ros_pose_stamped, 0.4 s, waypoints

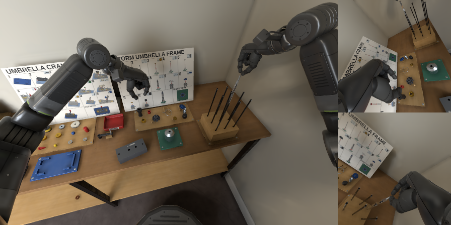R 582 -267 309, 8 2 -100, 96 25 8, 0, tips 16 38 122, 17 54 122, 6 44 73, -10 41 64, -21 40 58. L 535 127 224, 0 0 -100, -62 78 0, 13, tips 16 -27 123, 16 -66 124, 6 -43 73, -10 -40 65, -22 -39 59. Base. Head 1 44. Camera 111 1 592, 67 1 -74, 2 -100 0
right_pose: {position: {x: 0.5822, y: -0.2675, z: 0.3086}, orientation: {x: 0.611, y: 0.791, z: 0.032, w: 0.026}}
right_gripper: {position: 0.0000}
right_thumb: {thumb_x: 0.0159, thumb_y: 0.0375, thumb_z: 0.1217}
right_index: {index_x: 0.0167, index_y: 0.0539, index_z: 0.1224}
right_middle: {middle_x: 0.0061, middle_y: 0.0437, middle_z: 0.0726}
right_ring: {ring_x: -0.0099, ring_y: 0.0406, ring_z: 0.0644}
right_little: {little_x: -0.0215, little_y: 0.0398, little_z: 0.0584}
left_pose: {position: {x: 0.5354, y: 0.1270, z: 0.2242}, orientation: {x: -0.329, y: 0.944, z: 0.001, w: 0.001}}
left_gripper: {position: 0.0128}
left_thumb: {thumb_x: 0.0157, thumb_y: -0.0271, thumb_z: 0.1234}
left_index: {index_x: 0.0158, index_y: -0.0664, index_z: 0.1243}
left_middle: {middle_x: 0.0063, middle_y: -0.0435, middle_z: 0.0732}
left_ring: {ring_x: -0.0099, ring_y: -0.0400, ring_z: 0.0652}
left_little: {little_x: -0.0216, little_y: -0.0393, little_z: 0.0588}
base: {forward: 0.0000, left: 0.0000, turn_left: 0.000}
head: {pan: 0.019, tilt: 0.766}

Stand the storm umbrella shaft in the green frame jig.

right_gripper: {position: 0.0107}
right_thumb: {thumb_x: 0.0146, thumb_y: 0.0286, thumb_z: 0.1244}
right_index: {index_x: 0.0153, index_y: 0.0652, index_z: 0.1257}
right_middle: {middle_x: 0.0064, middle_y: 0.0437, middle_z: 0.0743}
right_ring: {ring_x: -0.0097, ring_y: 0.0402, ring_z: 0.0662}
right_little: {little_x: -0.0215, little_y: 0.0396, little_z: 0.0593}
left_pose: {position: {x: 0.5380, y: 0.1405, z: 0.2222}, orientation: {x: -0.300, y: 0.954, z: 0.000, w: 0.000}}
left_gripper: {position: 0.0200}
left_thumb: {thumb_x: 0.0148, thumb_y: -0.0223, thumb_z: 0.1240}
left_index: {index_x: 0.0149, index_y: -0.0715, index_z: 0.1251}
left_middle: {middle_x: 0.0063, middle_y: -0.0434, middle_z: 0.0742}
left_ring: {ring_x: -0.0099, ring_y: -0.0401, ring_z: 0.0659}
left_little: {little_x: -0.0212, little_y: -0.0394, little_z: 0.0589}
base: {forward: 0.0001, left: 0.0001, turn_left: 0.000}
head: {pan: 0.017, tilt: 0.765}
